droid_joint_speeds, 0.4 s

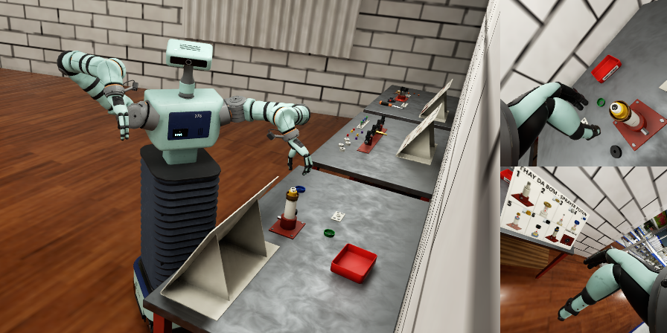R joints 26 134 3 113 140 -69 49, 420 -337 352, 0 0 -100, 100 0 0, 81, tips 13 -10 103, 18 89 104, 3 90 105. L joints 91 62 -61 94 102 -121 123, 592 253 228, -1 0 -100, -82 -57 1, 42, tips 12 -12 105, 18 -66 106, 3 -67 106. Torso joints 232. Base. Camera 1769 -572 850, -81 43 -40, 43 90 10

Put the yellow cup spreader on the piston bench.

[0.03, 0.00, -0.02, 0.01, 0.00, -0.01, 0.01, 0.00, 0.000, 0.000, 0.000, 0.000, 0.000, 0.000, 0.000, 0.000, 0.000, -0.21, -0.25, 0.04, -0.19, -0.44, 0.37, -0.38, 0.47, 0.000, 0.000, 0.000, 0.000, 0.000, 0.000, 0.000, 0.000, 0.000, 0.000, 0.000, 0.000, 0.000]
